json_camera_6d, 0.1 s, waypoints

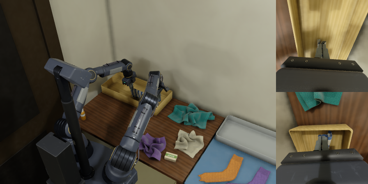R 147 45 1999, 17 66 73, -55 68 -48, 2. L -48 -35 2103, 15 67 73, 56 -67 50, 2. Base. Camera 1376, -5 -78 -63
{"right": {"position": [0.147, 0.045, 1.999], "rotation": [0.818, 0.318, -0.479, -0.548, 0.683, -0.483], "gripper": 0.002}, "left": {"position": [-0.048, -0.035, 2.103], "rotation": [-0.817, -0.329, 0.473, 0.556, -0.665, 0.498], "gripper": 0.002}, "base": [0.000, 0.000, 0.000]}

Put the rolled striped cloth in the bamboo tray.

{"right": {"position": [0.133, 0.078, 1.996], "rotation": [0.818, 0.320, -0.478, -0.547, 0.687, -0.478], "gripper": 0.000}, "left": {"position": [-0.063, -0.001, 2.100], "rotation": [-0.821, -0.326, 0.468, 0.557, -0.636, 0.534], "gripper": 0.000}, "base": [0.000, 0.000, 0.000]}
